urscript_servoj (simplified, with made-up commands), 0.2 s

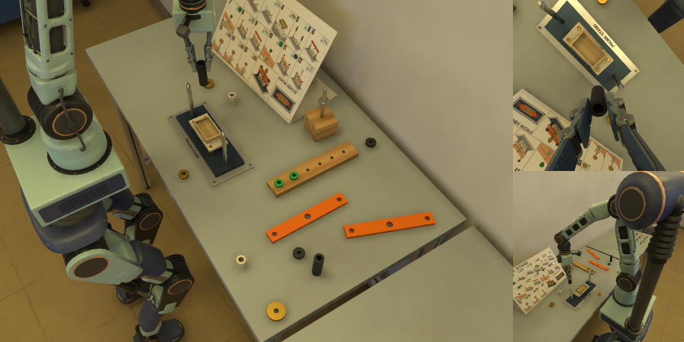R joints -3 8 12 121 -2 51 -45, 399 89 229, 0 0 -100, -87 49 -1, 22. Torso joints 376. Base. Camera 3 -873 1168, 29 51 -81, 86 -51 -1
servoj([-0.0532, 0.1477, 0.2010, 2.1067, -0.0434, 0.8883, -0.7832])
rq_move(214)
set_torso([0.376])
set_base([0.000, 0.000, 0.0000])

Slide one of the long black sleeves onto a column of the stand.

servoj([-0.0897, 0.0807, 0.2288, 2.1350, -0.0202, 0.9315, -0.7152])
rq_move(229)
